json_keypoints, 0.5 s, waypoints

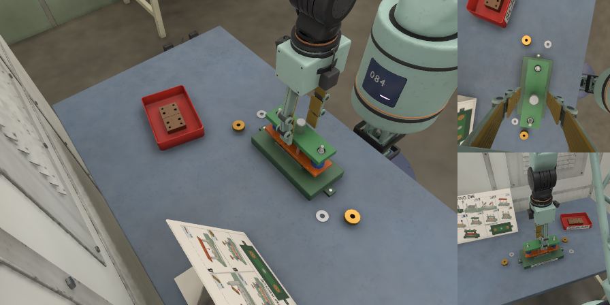R 501 20 142, 1 0 -100, -100 1 -1, 74. Base. Camera 929 376 790, -31 -50 -81, -81 59 -6
{"arm": {"points": [500.2, 19.7, 261.7, 547.7, 19.6, 141.9, 454.1, 20.3, 141.4]}, "base": [0.0, 0.0, 0.000]}

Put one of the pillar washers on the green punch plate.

{"arm": {"points": [522.1, 78.7, 318.0, 554.5, 78.0, 198.0, 489.9, 78.6, 197.9]}, "base": [0.1, -0.2, -0.001]}
